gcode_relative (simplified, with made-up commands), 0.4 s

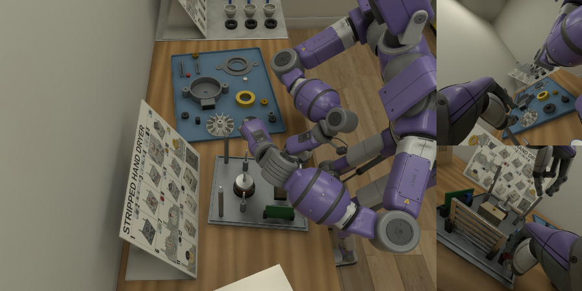R 333 129 34, 1 2 -100, 100 -7 1, 10, tips 14 36 123, 24 60 125, 8 61 125, -10 43 56. L 479 124 172, 20 -54 -82, -28 77 -57, 12, tips 15 -33 125, 23 -60 126, 6 -61 125, -10 -40 66. Base. Camera 565 851 1027, 1 -63 -78, -100 1 -1

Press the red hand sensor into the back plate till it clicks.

T1 G91 G1 X0.0 Y-0.1 Z-3.5 A0.0 B0.0 C0.0 S0.0
T1 M100 (thumb) 0.1 -0.4 1.6
T2 G91 G1 X0.0 Y0.0 Z0.0 A0.0 B0.0 C0.0 S12.5
